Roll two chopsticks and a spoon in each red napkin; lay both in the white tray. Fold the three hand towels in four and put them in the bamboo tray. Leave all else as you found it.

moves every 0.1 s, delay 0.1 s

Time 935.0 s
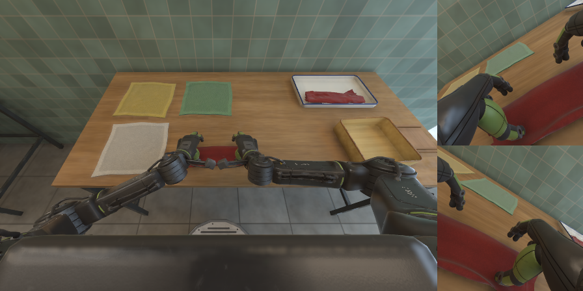C557 R522640332484594529501470595072t515503625i523590625m506590626r490540566l479539560e605594283 L484639334516594529499530404071t515495624i523410626m507410625r490460566l479460559e407612262 E500557

R500499494502500500500 L500498493
R500498494503500500500 L500499493502500500500
R500498493503500500500 L500499493503500500500t500502500
R500499493502500500500 L500498493503500500500
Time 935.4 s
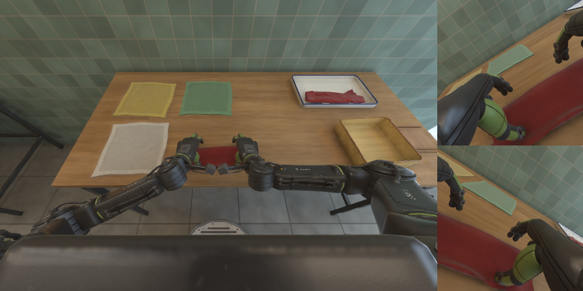C557 R522639330484593533501467594072t515503625i523590625m506590626r490540566l479539560e605595282 L485638332516593532499532405072t515496624i523410626m507410625r490460566l479460559e406612260 E500557

R500499493502500500500 L500498493503500500500
R500498493502500500500 L500499494
R500498494502500500500 L500499494502500500500
R499499494 L500499493
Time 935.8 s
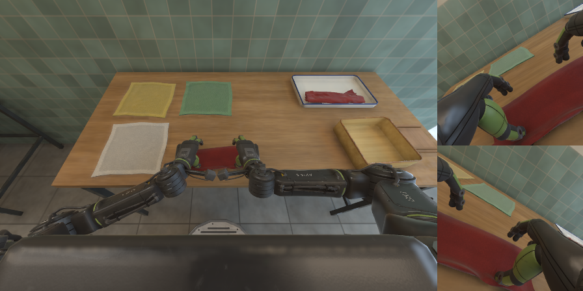C557 R522639327484592535501464593072t515503625i523590625m506590626r490540566l479539560e605596281 L484638330516592535499536407072t515497624i523410626m507410625r490460566l479460559e406613258 E500557

R499499493501500500500 L500499493501500500500
R500499493501500500500 L500499493
R500499493501500500500 L500499493501500500500
R500499493501500500500 L500499494
